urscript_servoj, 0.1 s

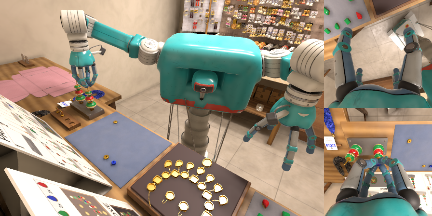R joints 70 107 -45 119 114 -97 15, 345 -432 134, 0 0 -100, 94 34 1, 8, tips 0 -9 123, 10 0 123, 0 12 123, -11 0 123. L joints 92 55 -58 94 -80 105 -28, 485 202 120, -1 0 -100, 0 -100 0, 126, tips 0 73 123, 73 0 123, 0 -73 123, -73 0 123. Torso joints 312. Base. Camera 893 -3 431, -83 -20 -53, -25 97 3
servoj([1.2220, 1.8698, -0.7941, 2.0700, 1.9949, -1.6979, 0.2617]) # right
rq_move(239) # right
set_thumb([0.000, -0.009, 0.123]) # right
set_index([0.010, 0.000, 0.123]) # right
set_middle([0.000, 0.012, 0.123]) # right
set_ring([-0.011, 0.000, 0.123]) # right
servoj([1.6092, 0.9540, -1.0181, 1.6478, -1.4031, 1.8392, -0.4962]) # left
rq_move(0) # left
set_thumb([0.000, 0.073, 0.123]) # left
set_index([0.073, 0.000, 0.123]) # left
set_middle([0.000, -0.073, 0.123]) # left
set_ring([-0.073, 0.000, 0.123]) # left
set_torso([0.312])
set_base([0.000, 0.000, 0.0000])

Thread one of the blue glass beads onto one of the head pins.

servoj([1.2114, 1.8729, -0.7999, 2.0802, 1.9890, -1.6801, 0.2625]) # right
rq_move(255) # right
set_thumb([0.000, -0.003, 0.120]) # right
set_index([0.001, 0.000, 0.119]) # right
set_middle([0.000, 0.004, 0.119]) # right
set_ring([-0.002, 0.000, 0.119]) # right
set_base([0.000, 0.000, 0.0003])
